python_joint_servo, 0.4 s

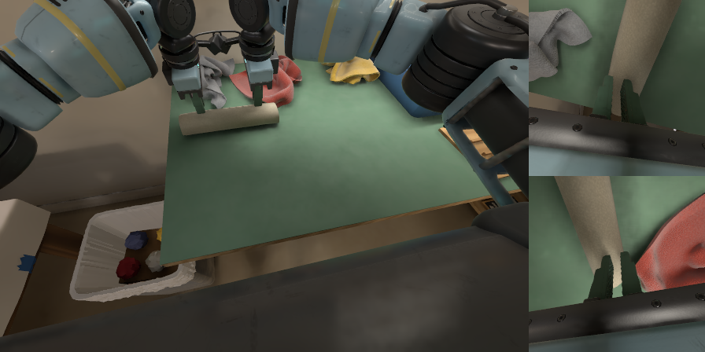R joints 126 15 -90 66 87 -88 -38, 649 -89 67, 12 0 -99, 99 -2 12, 12. L joints 123 9 -82 61 80 -92 -40, 652 58 67, 12 0 -99, -99 1 -12, 12. Torso joints 308. Base. Head -12 58. Camera 211 -14 394, 52 -11 -85, -21 -98 0
right.servo_j([2.208, 0.263, -1.564, 1.156, 1.516, -1.535, -0.659])
right.gripper.move(0.012)
left.servo_j([2.141, 0.163, -1.435, 1.061, 1.400, -1.611, -0.692])
left.gripper.move(0.012)
torso.move(0.308)
base.move(0.000, 0.000, 0.000)
head.move(-0.210, 1.011)

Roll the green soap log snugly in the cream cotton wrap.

right.servo_j([2.200, 0.197, -1.557, 0.997, 1.508, -1.528, -0.753])
left.servo_j([2.146, 0.094, -1.431, 0.891, 1.388, -1.593, -0.793])
head.move(-0.209, 1.010)
